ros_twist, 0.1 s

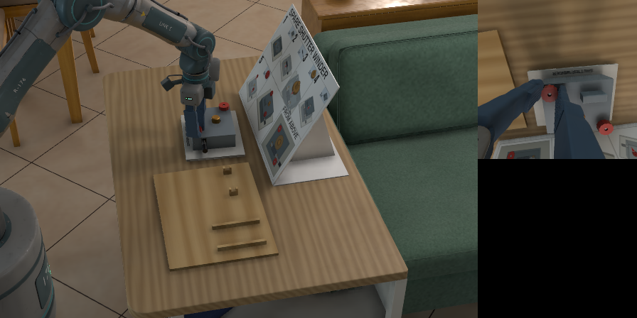R 541 381 65, -2 1 -100, 37 93 1, 26. Base. Camera 442 -1268 1239, 10 78 -61, 99 -13 -2

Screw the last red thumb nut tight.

twist: {linear: {x: 0.025, y: -0.019, z: -0.001}, angular: {x: 0.00, y: 0.01, z: -2.26}}
gripper: {position: 0.000}
cmd_vel: {linear: {x: 0.000, y: 0.000}, angular: {z: 0.00}}
